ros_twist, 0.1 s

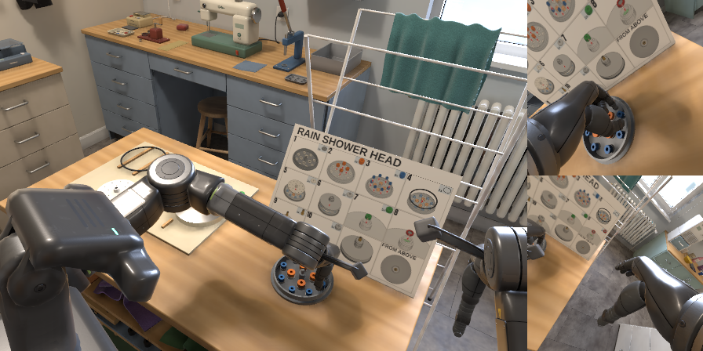R 557 -277 255, 0 0 -100, 97 24 0, 96, tips 15 -12 123, 21 106 124, 4 106 125, -13 107 122, -28 104 102. L 578 -6 34, 0 0 -100, -96 -28 0, 11, tips 15 -28 125, 15 -65 126, 7 -43 74, -10 -41 65, -21 -39 59. Base. Camera 61 -323 748, 57 58 -58, 73 -68 3

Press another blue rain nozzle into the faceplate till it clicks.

right_twist: {linear: {x: 0.000, y: 0.000, z: 0.000}, angular: {x: 0.00, y: 0.00, z: 0.00}}
right_gripper: {position: 0.096}
right_thumb: {thumb_x: 0.000, thumb_y: 0.000, thumb_z: 0.000}
right_index: {index_x: 0.000, index_y: 0.000, index_z: 0.000}
right_middle: {middle_x: 0.000, middle_y: 0.000, middle_z: 0.000}
right_ring: {ring_x: 0.000, ring_y: 0.000, ring_z: 0.000}
right_little: {little_x: 0.000, little_y: 0.000, little_z: 0.000}
left_twist: {linear: {x: -0.010, y: 0.000, z: 0.001}, angular: {x: 0.08, y: -0.04, z: -0.09}}
left_gripper: {position: 0.011}
left_thumb: {thumb_x: 0.000, thumb_y: 0.000, thumb_z: 0.000}
left_index: {index_x: 0.000, index_y: 0.000, index_z: 0.000}
left_middle: {middle_x: 0.000, middle_y: 0.000, middle_z: 0.000}
left_ring: {ring_x: 0.000, ring_y: 0.000, ring_z: 0.000}
left_little: {little_x: 0.000, little_y: 0.000, little_z: 0.000}
cmd_vel: {linear: {x: 0.000, y: 0.000}, angular: {z: 0.00}}
